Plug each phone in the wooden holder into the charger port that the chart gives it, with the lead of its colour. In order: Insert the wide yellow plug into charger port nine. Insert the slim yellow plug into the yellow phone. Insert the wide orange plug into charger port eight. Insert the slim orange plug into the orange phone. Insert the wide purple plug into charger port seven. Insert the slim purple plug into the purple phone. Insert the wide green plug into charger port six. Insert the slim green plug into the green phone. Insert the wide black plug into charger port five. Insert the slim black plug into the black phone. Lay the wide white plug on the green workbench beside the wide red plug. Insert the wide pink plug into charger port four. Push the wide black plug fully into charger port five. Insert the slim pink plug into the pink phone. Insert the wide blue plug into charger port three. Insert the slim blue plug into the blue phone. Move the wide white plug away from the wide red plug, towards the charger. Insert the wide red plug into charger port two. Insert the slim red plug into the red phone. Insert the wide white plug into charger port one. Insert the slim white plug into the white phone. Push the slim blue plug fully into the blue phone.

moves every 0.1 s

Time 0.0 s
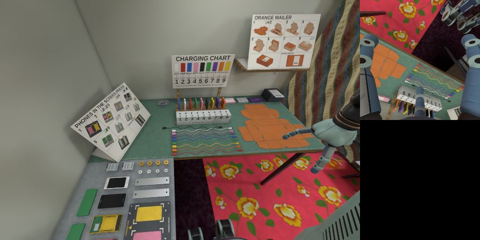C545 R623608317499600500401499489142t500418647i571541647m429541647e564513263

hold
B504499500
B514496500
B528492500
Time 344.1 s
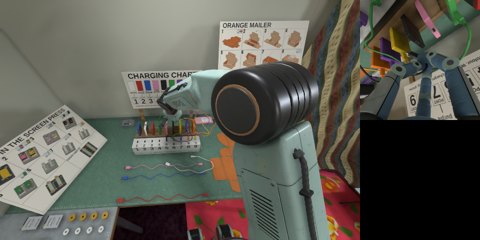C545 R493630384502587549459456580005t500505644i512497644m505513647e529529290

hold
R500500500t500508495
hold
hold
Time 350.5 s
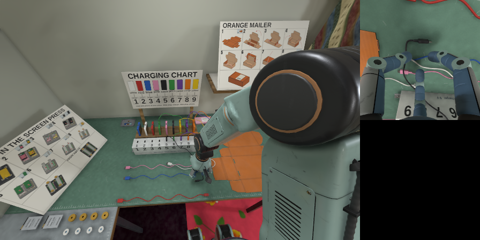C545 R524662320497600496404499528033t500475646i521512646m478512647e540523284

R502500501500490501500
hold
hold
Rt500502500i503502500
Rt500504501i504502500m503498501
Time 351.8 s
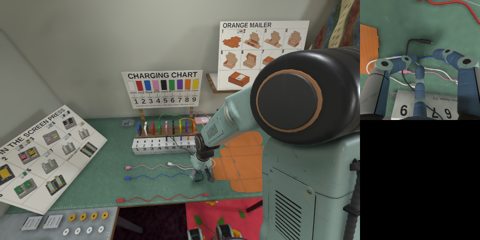C545 R525662320497600496403498522027t500484647i529517647m486508647e540523285

R502499496501507497500
R504498492502517494500
R505498488504526492500
R506498486505533490500
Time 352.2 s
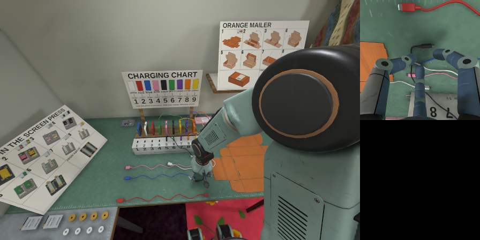C545 R527662316506600500413505549027t500485647i529517647m487508647e539521282

R506497487506532491500
R505498489505526493500
R504499491504519495500
R503499493503511497500
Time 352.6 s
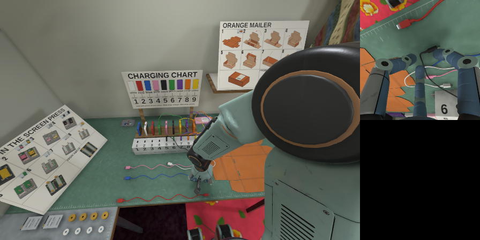C545 R529661312516599503434509575027t500485647i529517647m487508647e538520279

R502499496501505499500
hold
hold
hold
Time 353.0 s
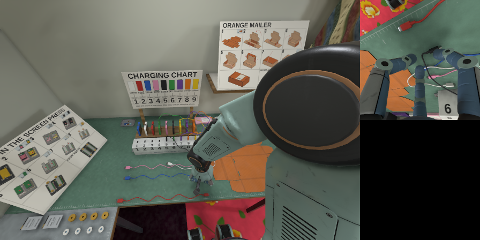C545 R529661311517599503438508578027t500485647i529517647m487508647e538520278

R501509500500500499500
R501517500
R501517500
R500511501
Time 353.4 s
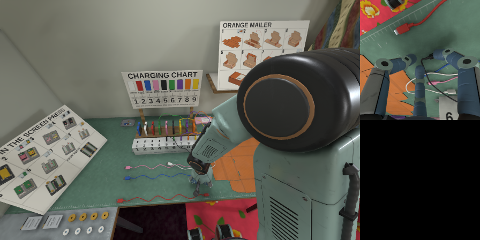C545 R530667311518598503438509578027t500485647i529517647m487508647e535523283

R500506503
R499502505
R499501507
R499501507
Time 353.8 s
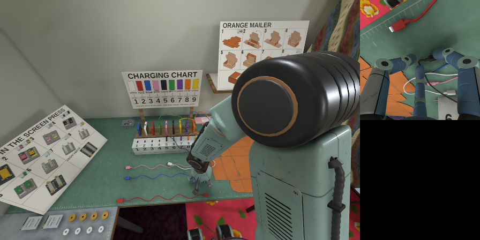C545 R530668314518598503438509578027t500485647i529517647m487508647e535525286

R499501506
R499501504
R499502503
R499502503
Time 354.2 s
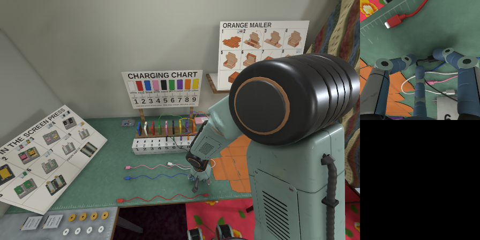C545 R529668315518598503438509578027t500485647i529517647m487508647e534525287

hold
hold
R500500500
hold
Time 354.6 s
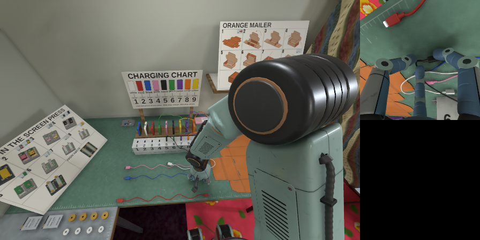C545 R529668316518598503438509578027t500485647i529517647m487508647e534526287

hold
R500498498
R501495496500501500500
R501491497501508501500
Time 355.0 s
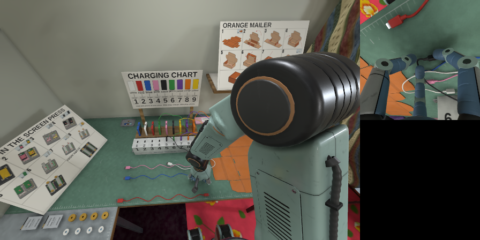C545 R529667315518598503439509579027t500485647i529517647m487508647e535525286

R500488500503518503500
R499489500504532504500
R499492500505545506500
R497495500505551507500
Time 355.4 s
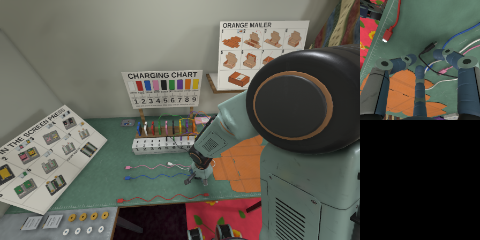C545 R529663315513599502480501598027t500485647i529517647m487508647e538522282

R495496500504551506500
R493498500503552506500
R493500500503551506500
R495501500502544505500
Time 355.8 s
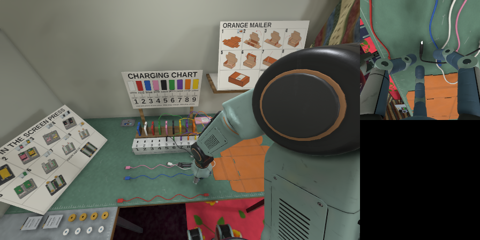C545 R525662315504600501561497579027t500485647i529517647m487508647e539521281

R496501500501536504500
R497501500500527503500
R497501500500518502500
R498500500500509502500
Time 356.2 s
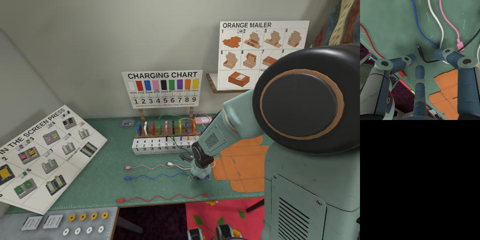C545 R524663315500600500586500552027t500485647i529517647m487508647e539521281

hold
hold
hold
Rt500504500i496498500m503498500
hold
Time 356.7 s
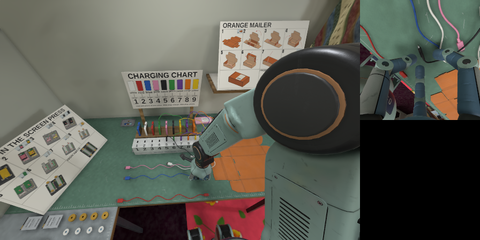C545 R524662315500600500586500551024t500486647i528516647m488507647e540521281

Rt500505500i496498500m503498500
Ri496498500m503498500
Ri497498500
hold
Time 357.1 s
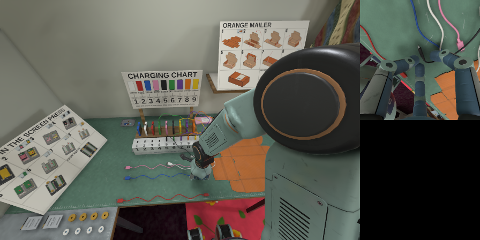C545 R524662315500600500586500551015t500490647i523514647m491505647e540521281

Rm501500500
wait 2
R499510497500508500500
R498519494500516499500
R498518495499512499500
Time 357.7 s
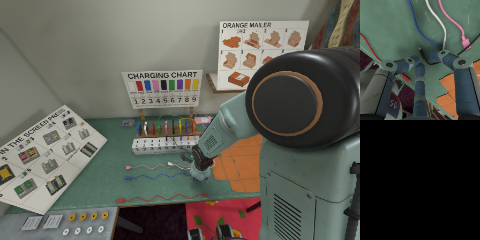C545 R523667313500600500591500541015t500490647i523513646m491505647e538523285

R499513497500506500500
R500509499
R500505500
hold
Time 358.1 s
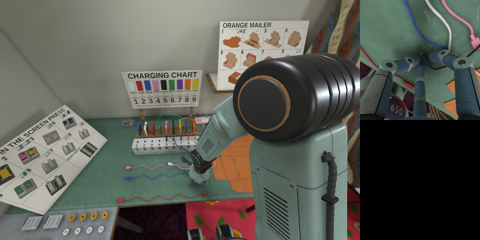C545 R523671313500600500593500536015t500490647i523513646m491505647e536526288

hold
Rt500505500i496498500m504497500
hold
Rt500505500i496498500m505497500
Ri496497500
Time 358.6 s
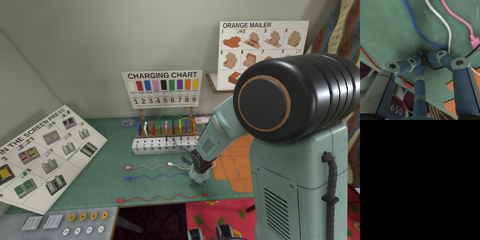C545 R523671313501600500593499536009t500493647i520512647m493504648e536526288

Ri496497500
Ri496497500
Ri496498500
Ri495498500
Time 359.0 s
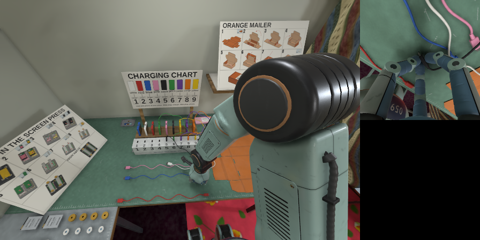C545 R523670313501600500593499536006t500493648i516509647m494504648e536526288

Rt500505498i497498499m506496497
Rt500509495i492495495m511493493
Rt500513492i488493492m516490489
Rt500513492i487492492m517490488
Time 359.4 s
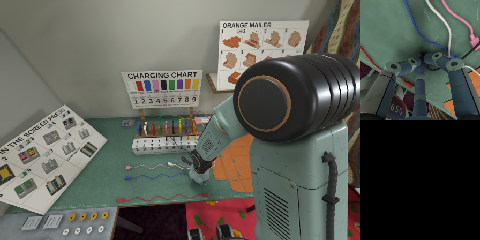C545 R523671313501600500593499536003t500494647i514508646m494504648e536526288

R500500501i488493493m516490489
R500499501
R500497500
R500493500
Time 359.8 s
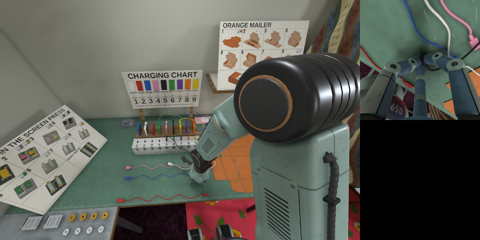C545 R523670313500600500593500536002t500495647i513508646m495504647e536525287

R500490500
hold
R500498499
hold
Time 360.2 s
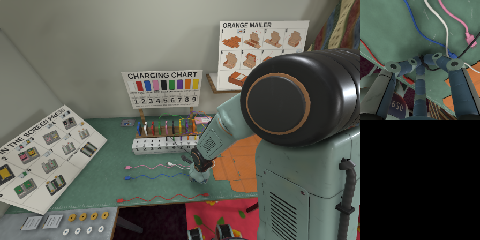C545 R523667313500600500593500536002t500495647i513508646m495504647e537524285

hold
R503499501500489500500
R507498502500477500500
R511496502500466500500
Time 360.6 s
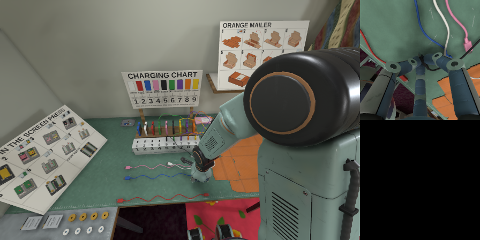C545 R525667313500600500582500557002t500495647i513508646m495504647e538523285

R513496502500457500500
R514496501500454499500
R514496501500453499500
R514497501499453499500
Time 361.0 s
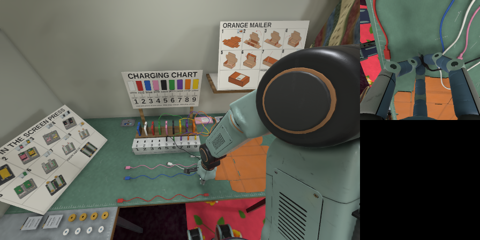C545 R531665314500600500535500594002t500495647i513508646m495504647e542522283

R514498500499453499500
R515498500500453500500
R515498499500453500500
R514499499500453499500
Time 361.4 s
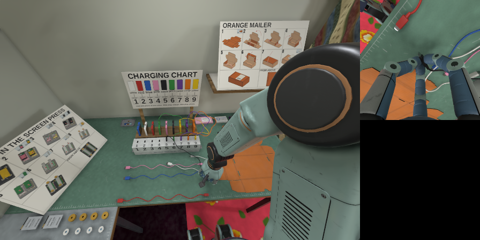C545 R538664313500600500457500590002t500495647i513508646m495504647e544521282

R514499499500453499500
R515499499500453500500
R515499499500453500500
R515499499500453499500
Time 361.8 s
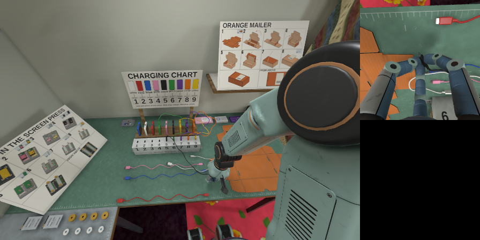C545 R544664313500600500409500541002t500495647i513508646m495504647e547520282

R514499499500454499500
R512499499500459499500
R511499499500467499500
R510499499500478500500
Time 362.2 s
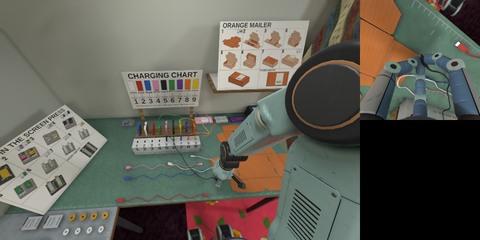C545 R549663312500600500401500486002t500495647i513508646m495504647e549520281

R509499499500487500500
hold
hold
R500500500
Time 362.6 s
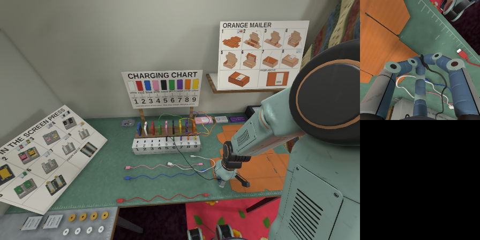C545 R551663312500600500402500479002t500495647i513508646m495504647e550519280

hold
R501500500500499500500
R504500500500496500500
R506500500500492500500
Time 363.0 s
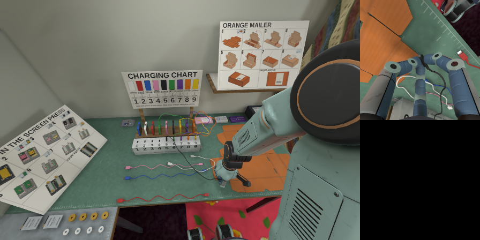C545 R552663312500600500403500474002t500495647i513508646m495504647e551519280

R507500500500491500500
R507500500500491500500
R507500500500491499500
R507500501500491499500
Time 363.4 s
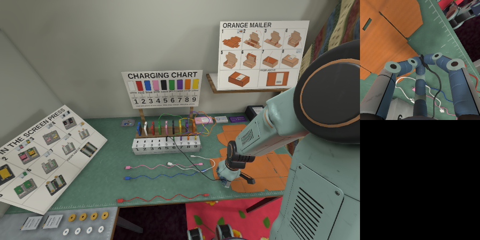C545 R555663312500600500407500463002t500495647i513508646m495504647e552519281

hold
hold
hold
hold
hold
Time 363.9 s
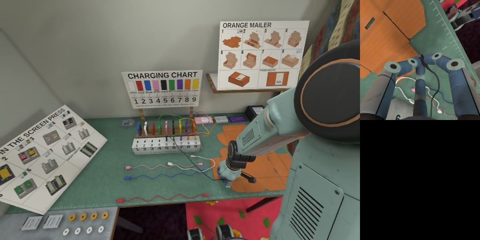C545 R556663313501600500409501459002t500495647i513508646m495504647e552520281

R503500498500507500500
R505499497500514500500
R505499497500516501500
R505499497500517500500
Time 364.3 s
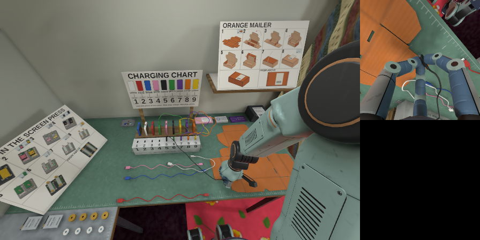C545 R557663311500600500403500478002t500495647i513508646m495504647e553519280

R505499497500517500500
R505499497500515500500
R503500498500509500500
hold
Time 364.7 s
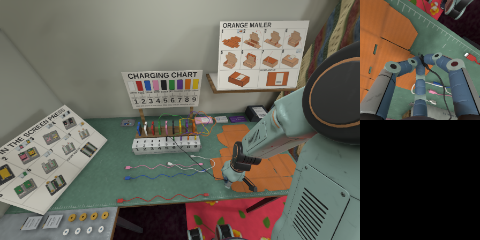C545 R559663310500600500400500495002t500495647i513508646m495504647e554519279

hold
hold
R502500499500506500500
R504500497500511500500
R504500498500508500500
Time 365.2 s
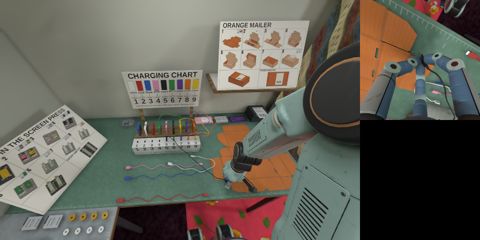C545 R560663310500600500400500504002t500495647i513508646m495504647e554519279

R500500499500503499500
R492500499501503496500
R483501498503506493500
R481501498504507492500
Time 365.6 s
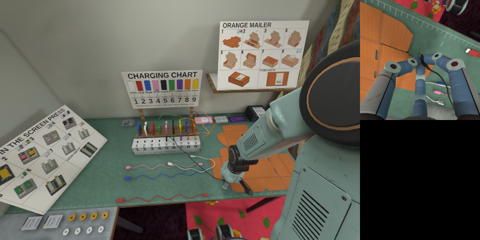C545 R557663309506600502401506510002t500495647i513508646m495504647e551518279

R483501500504507493500
R487501501504507493500
R493501501
hold
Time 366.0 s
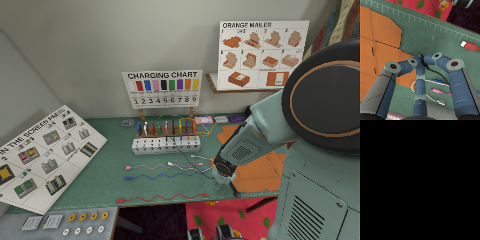C545 R552663310516598506403515519002t500495647i513508646m495504647e547519279

R500500500
hold
hold
R488501502
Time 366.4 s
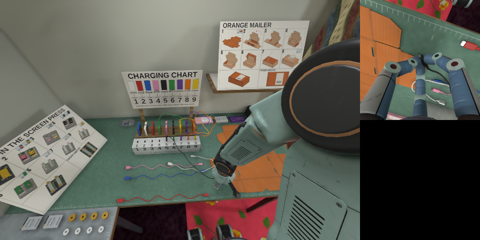C545 R551663310516599506403515519002t500495647i513508646m495504647e546519279

R476501504501502499500
R473502504504508494500
R475502503506514489500
R477502503508517486500
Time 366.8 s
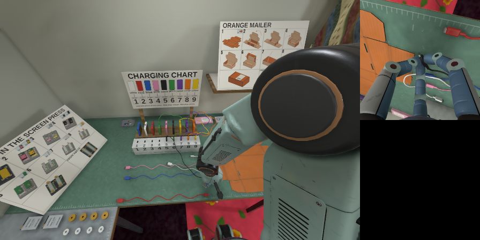C545 R542664311526596508407522531002t500495647i513508646m495504647e539521281

R473502500512520484500
R468503496516523481500
R470505494517522482500
R476506493515518485500
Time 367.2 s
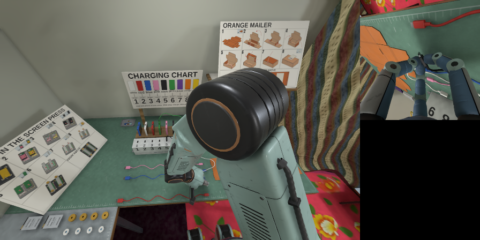C545 R529665310557581516433534566002t500495647i513508646m495504647e519530286

R486509494511512490500
R495511497507506495500
R500508500504503497500
R500503500501501499500
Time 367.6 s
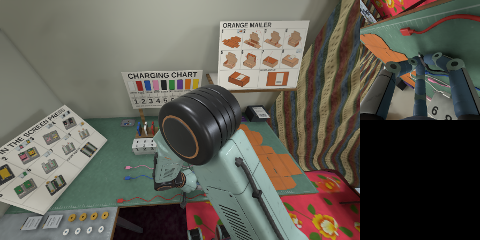C545 R527668309565574518442533575002t500495647i513508646m495504647e508538288

hold
hold
hold
Rt500507495i491495495m510493492
Rt500494499i499499499m497500497
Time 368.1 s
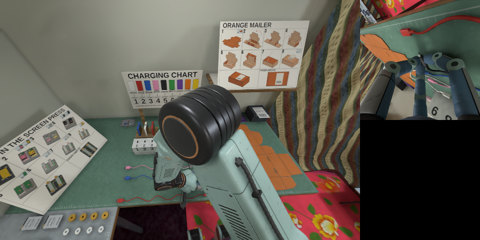C545 R527668309565574517442533575003t500494646i514508646m494504647e508538288

Rt500483500i506503501m487507499
Rt500483500i508505501m485509500
Rt500486500i508505501m487508501
Rt500494500m493504501
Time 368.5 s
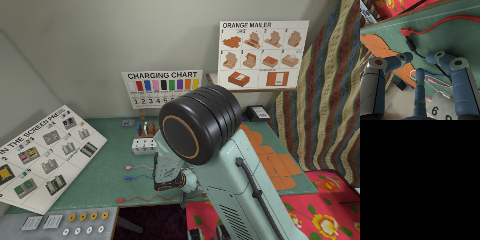C545 R527668309565574517442533575028t500476646i518510645m480511646e508538288

Rt500498500
Ri506504502
R499500500499500502500
R499499501499500505500i507504502
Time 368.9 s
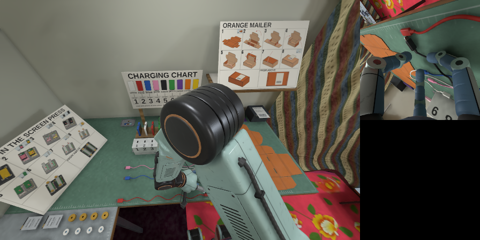C545 R527668309563576517441532574032t500475646i520511646m479512647e509537288

R500499501498500508500i507504502
R501498500497500510500
R501496500497500511500
R501495501497500513500
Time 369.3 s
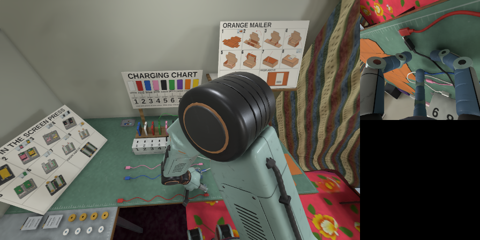C545 R526667309553584514438527573035t500475646i525514647m479512647e516532286

R502494500496500515500i498499499
R503493500495500517500i496498499
R504490501495500518500
R504488501495500517500
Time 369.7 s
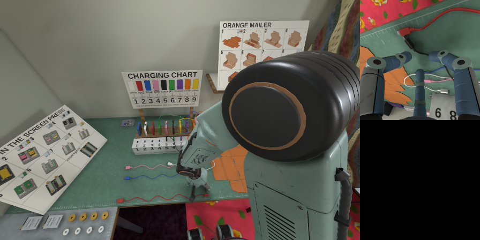C545 R527663309527596507432514572034t500475646i522513647m479512647e530523282

R503491501497500511500i499499500
hold
hold
R499500500500500500500
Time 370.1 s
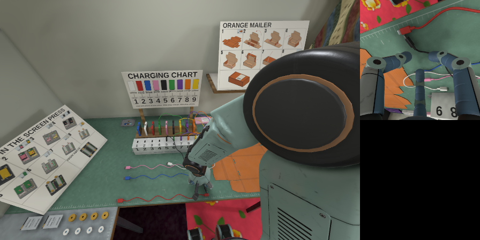C545 R527662309520598506431510572033t500475646i521512647m479512647e535521279

hold
R501500500500504501500
R502499501501513502500
R503498502501525503500
